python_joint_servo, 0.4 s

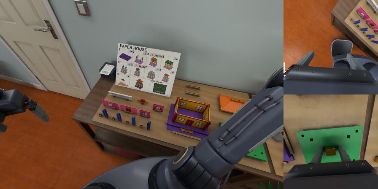R joints 60 24 -25 99 11 39 -55, 134 -617 53, 0 0 -100, -55 -83 0, 52. L joints -17 -8 -8 100 -21 91 9, 324 277 362, 0 0 -100, 0 -100 0, 110. Torso joints 478. Base. Camera 44 -23 726, 60 -18 -78, -29 -96 0
right.servo_j([1.041, 0.422, -0.445, 1.730, 0.196, 0.689, -0.967])
right.gripper.move(0.052)
left.servo_j([-0.293, -0.139, -0.133, 1.745, -0.364, 1.592, 0.165])
left.gripper.move(0.110)
torso.move(0.478)
base.move(0.000, 0.000, 0.000)

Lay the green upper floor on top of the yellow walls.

right.servo_j([1.048, 0.418, -0.439, 1.732, 0.203, 0.687, -0.975])
right.gripper.move(0.011)
